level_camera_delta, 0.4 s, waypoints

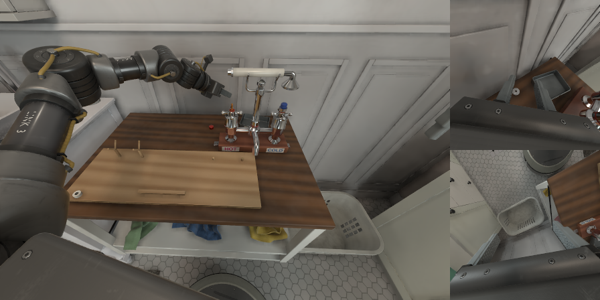R 462 187 225, 0 100 0, -96 0 28, 110. L 0 306 677, 63 56 54, 65 0 -76, 40. Base. Head 16 44. Camera 458, 0 70 72, 100 0 0

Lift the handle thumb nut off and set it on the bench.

R500500500 L512603526500515501500 B500500500
